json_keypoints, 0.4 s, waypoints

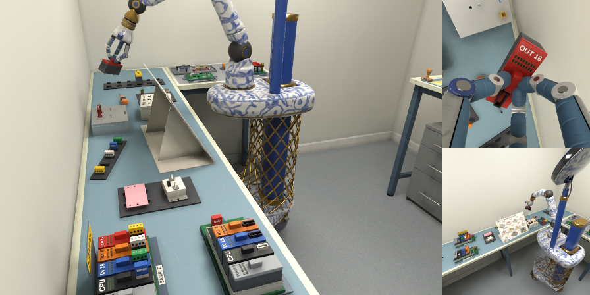R 636 -46 251, 50 -3 -87, 62 -68 38, 5, tips 0 -15 146, 5 7 143, -5 7 143. Base. Camera 645 1538 578, -27 -85 -45, -95 30 0
{"arm": {"points": [575.7, -42.7, 355.1, 627.8, -37.2, 246.3, 643.6, -54.6, 256.0], "thumb": [0.0, -14.8, 145.9], "index": [5.3, 7.1, 143.2], "middle": [-5.1, 7.0, 143.4]}, "base": [0.0, 0.0, 0.000]}

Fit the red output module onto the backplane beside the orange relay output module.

{"arm": {"points": [580.5, -30.1, 355.3, 629.7, -16.8, 244.4, 656.2, -47.9, 261.3], "thumb": [0.0, 13.2, 127.8], "index": [-20.4, -11.1, 119.2], "middle": [20.7, -12.2, 119.4]}, "base": [0.0, -0.1, 0.000]}
